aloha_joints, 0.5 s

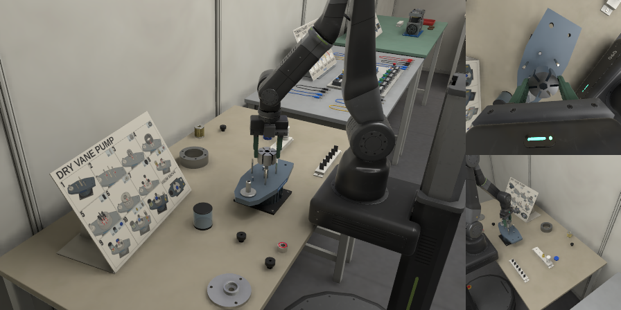R joints -23 20 122 0 37 84, 345 50 166, 0 0 -100, -87 -49 0, 58. Torso joints 525. Base. Camera -133 1116 799, 43 -76 -48, -87 -50 1
[-0.401, 0.353, 2.135, -0.003, 0.653, 1.458, 0.52, 0.525, 0.000, 0.000, 0.000]

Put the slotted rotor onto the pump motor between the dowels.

[-0.401, 0.384, 2.147, -0.003, 0.611, 1.458, 0.42, 0.525, 0.000, 0.000, 0.000]
